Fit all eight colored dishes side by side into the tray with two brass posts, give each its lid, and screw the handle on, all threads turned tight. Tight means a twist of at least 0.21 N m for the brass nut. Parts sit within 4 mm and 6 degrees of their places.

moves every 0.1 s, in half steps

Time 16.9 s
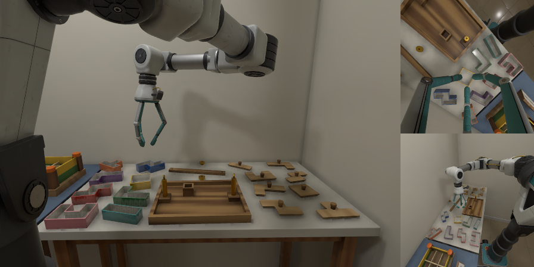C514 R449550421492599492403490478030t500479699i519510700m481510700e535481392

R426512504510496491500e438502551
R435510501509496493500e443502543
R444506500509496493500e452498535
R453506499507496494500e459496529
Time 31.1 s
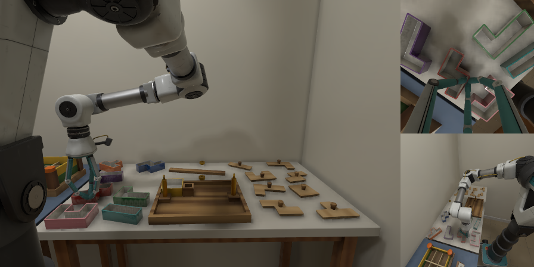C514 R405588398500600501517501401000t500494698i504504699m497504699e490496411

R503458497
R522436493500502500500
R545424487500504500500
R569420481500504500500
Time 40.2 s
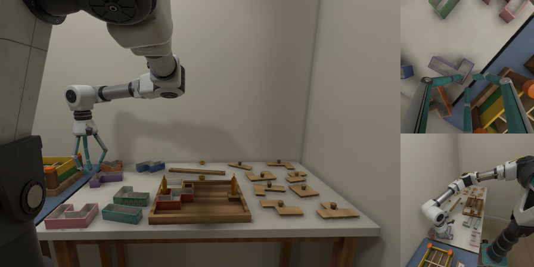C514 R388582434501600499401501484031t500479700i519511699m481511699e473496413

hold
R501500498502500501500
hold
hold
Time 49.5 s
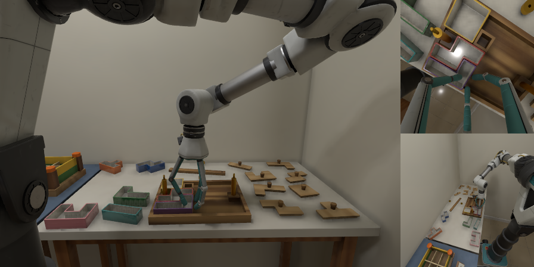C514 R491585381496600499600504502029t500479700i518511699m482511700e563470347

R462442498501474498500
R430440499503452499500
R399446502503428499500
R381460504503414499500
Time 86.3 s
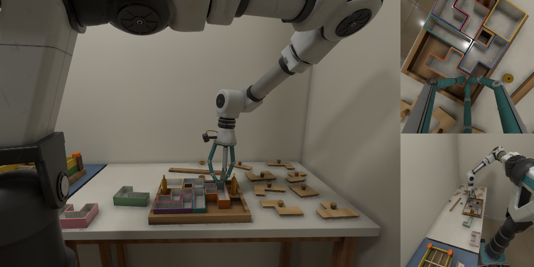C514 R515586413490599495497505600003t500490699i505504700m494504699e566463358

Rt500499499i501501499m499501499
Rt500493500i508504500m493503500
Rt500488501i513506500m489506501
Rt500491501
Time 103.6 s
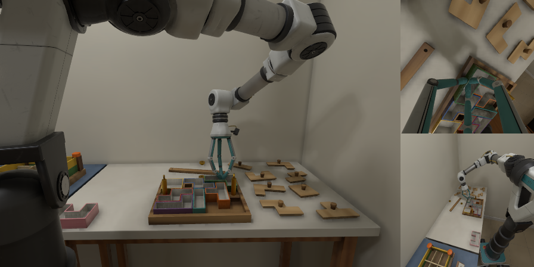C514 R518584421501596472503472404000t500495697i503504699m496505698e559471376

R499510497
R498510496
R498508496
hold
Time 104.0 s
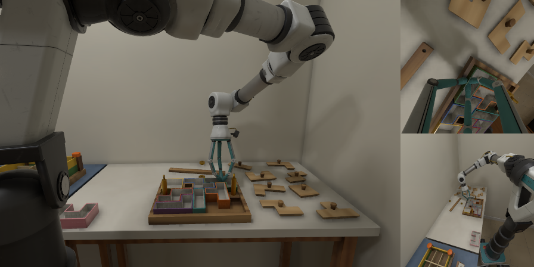C514 R518587421501596472503472404000t500495696i503504699m496505698e559472377

R499496497
hold
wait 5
Rt500518492i475483484m525483485
Rt500500499i496495495m505495496
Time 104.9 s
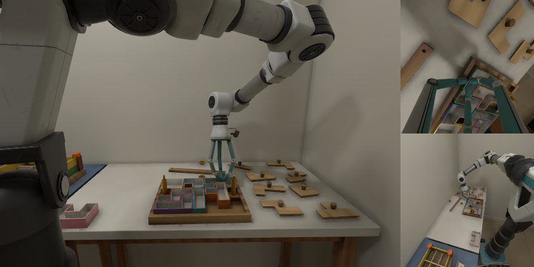C514 R518587421501596472503472404000t500494697i503504699m496504698e559472377

Rt500487503i513505500m488505501
Rt500485503i515506501m486506501
Rt500486503i514506502m487506502
Rt500486503i506503501
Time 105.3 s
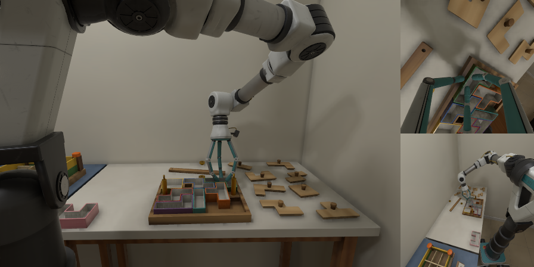C514 R518586421501596472503472404025t500485698i519510699m482510699e559471377

Rt500486502i501501500
R499500502t500486503
R499484502t500486503
R497462501t500486503
R483438493t500496501
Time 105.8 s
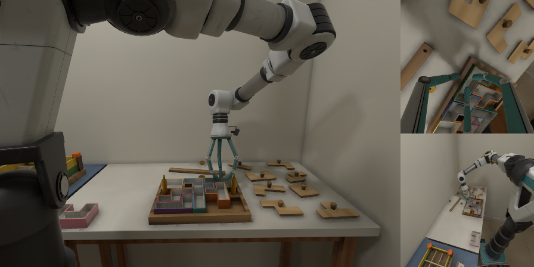C514 R518585421501596472503472404035t500472701i519511699m481511699e560471376

R464420482502500501500t500507499
R434420470504500500500t500509499
R405430457506500501500
R384442448507500499500
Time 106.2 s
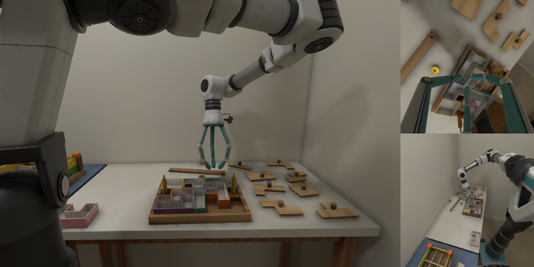C514 R508571417501597475504475403031t500478700i519511699m481511699e561468373

R378448444507500499500
R375452441507500499500
R373456440508500502500
R372462439508500502500
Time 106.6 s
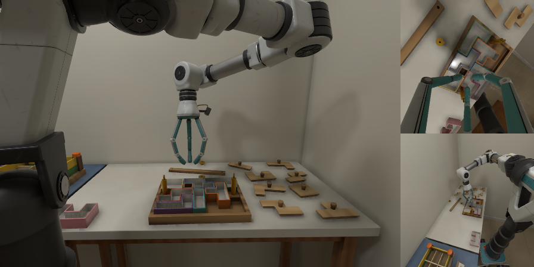C514 R488563409501598479503479402030t500478700i519511699m481511699e559470379

R370470438508500502500e459526569
R369484435507500499500
R369502435507500499500
R370516433509500500500
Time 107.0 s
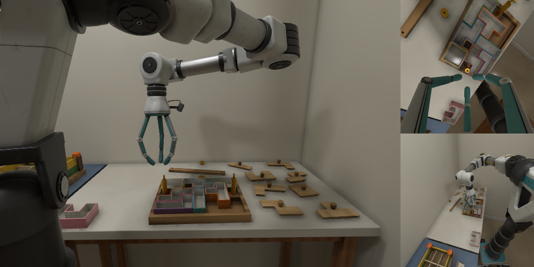C514 R462559397501599485504485401030t500478700i519511699m481511699e547477395

R373526433508502502500
R374530433508502502500e378564590
R375534432508502502500
R375536432509500500500
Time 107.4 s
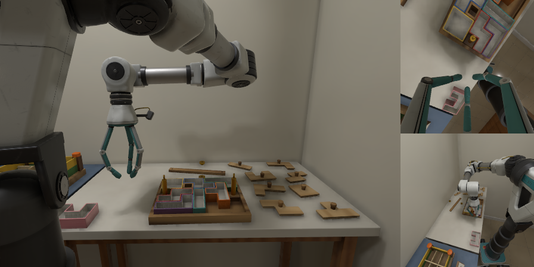C514 R439565386501600491503491400030t500478700i519511699m481511699e524489413

R376538430509500500500
R378540431509500500500
R382542433511500501500e342568519
R391546436e357558504
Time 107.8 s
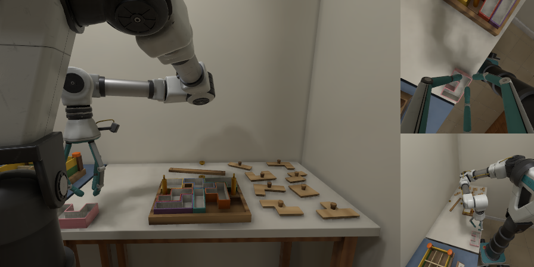C514 R417572374501600496503496400030t500478700i519511699m481511699e493504421

R405550444508500502500
R438548460
R468540480
R492526491
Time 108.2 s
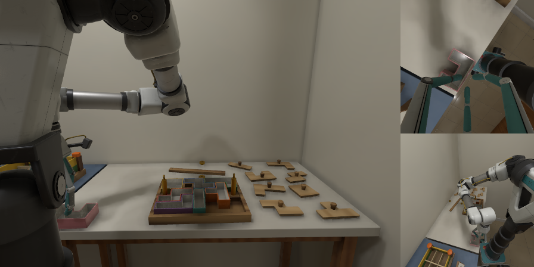C514 R404581367501600500503500400030t500478700i519511699m481511699e475512419

hold
hold
hold
hold
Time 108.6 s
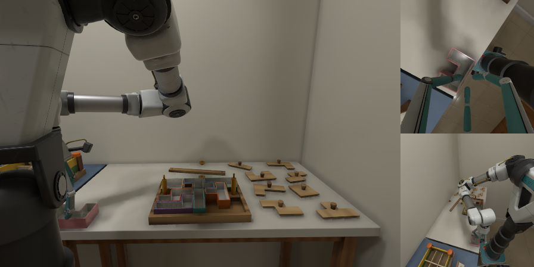C514 R404583367500600500503500400030t500478700i519511699m481511699e476513419

R498514499t500506500i496498500m504498500
R497528501
R498534499501502498500t500506500i496498500m504497500
R498528499t500506500i496498500m504497500
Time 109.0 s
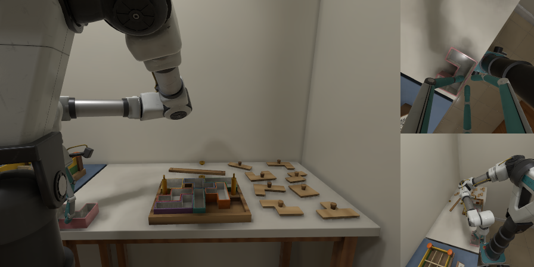C514 R404588367500600500503500400019t500486700i514508699m486508699e476514418

Rt500506500i496498500m504498500
Rt500506500i496498500m504498500
Rt500506500i496498500m504498500
Rt500501499i496498500m504498500
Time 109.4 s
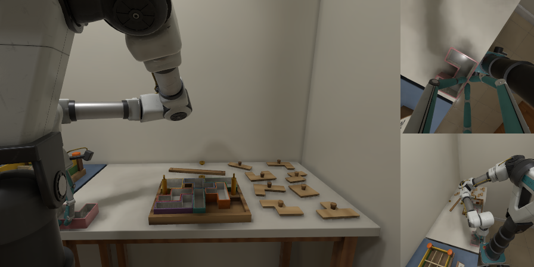C514 R404589367501600500502500400008t500492700i509506699m490506700e476515418

Ri496497500m504497500
Ri501499500m505496500
Ri502500500m505496500
Ri499499500m502498499
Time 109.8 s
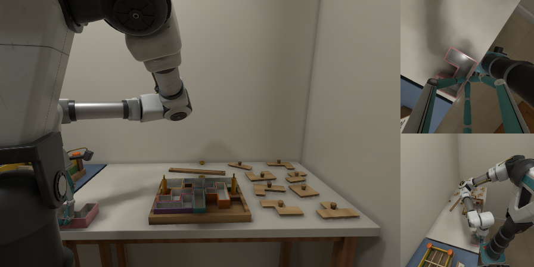C514 R404589367501600500502500400006t500490700i509505700m494504701e476515418

Rt500512495i484491493m515491492
R499500497t500523490i470483485m528483484
Rt500531485i464479478m536478477
R499496497
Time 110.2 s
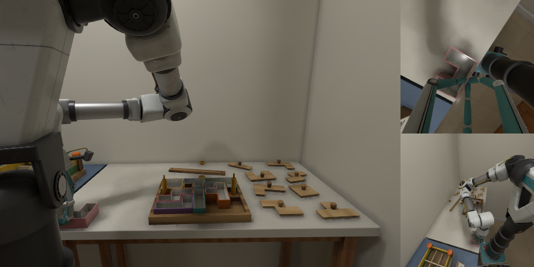C514 R404589367501600500502500400000t500493698i504503698m497503699e477515417

R501478498t500528487
R508458507
R531440527
R557430546
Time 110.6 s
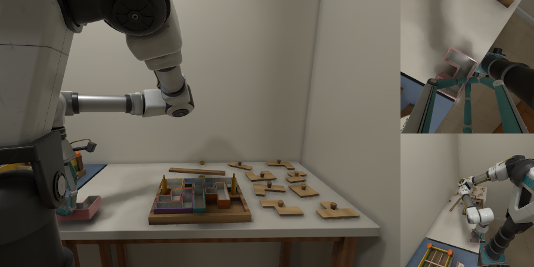C514 R407582370501600500502500400000t500493698i504503698m497503699e479512419

R578428558
R590432560e625422511
R595434559
R597436555
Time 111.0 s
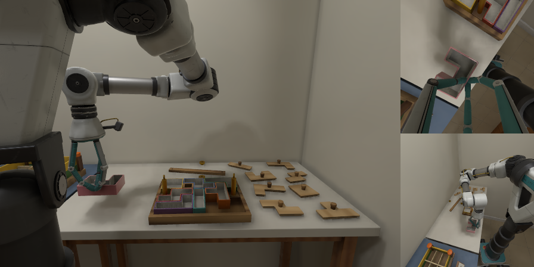C514 R424570382500600500502500400000t500493698i504503698m497503699e500499421

R600436550
R603438542
R607438535
R610442528
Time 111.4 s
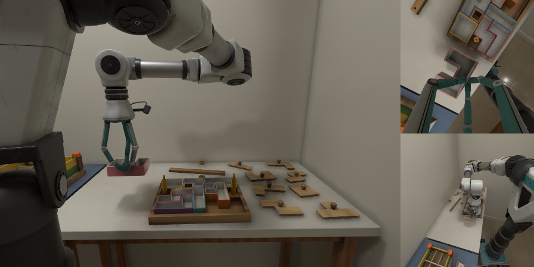C514 R441560389500600500502500400000t500493698i504503698m497503699e525486413

R619454521
R626472514
R634488502
R636496492500502500500
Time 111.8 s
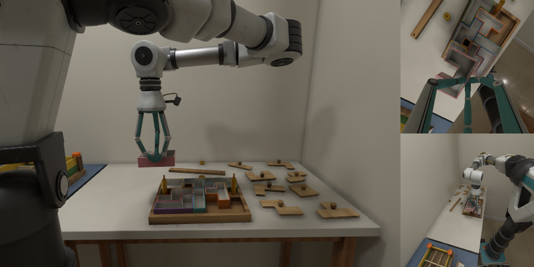C514 R467555392500600500502500400000t500493698i504503698m497503699e551474391

R635500480
R634504470
R630506457
R628508448
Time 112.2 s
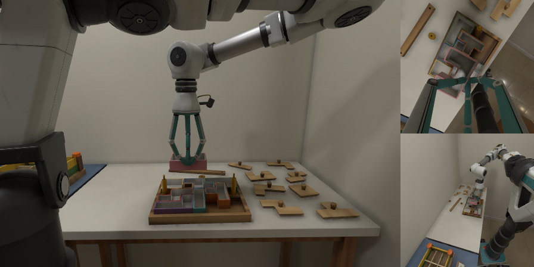C514 R491556387500600499502499400000t500493698i504503698m497503699e566458356

R624510439
R618518438
R593536445
R568556458
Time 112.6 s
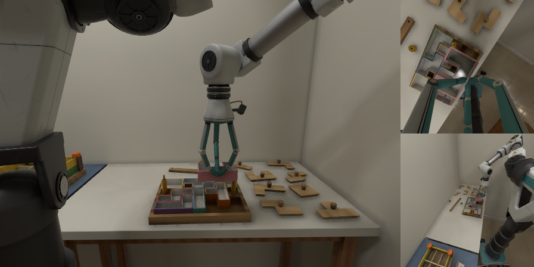C514 R511561376500600500501500400000t500493698i504503698m497503699e566441326

R540572474501500498500
R521574487
R509564492
R504546498
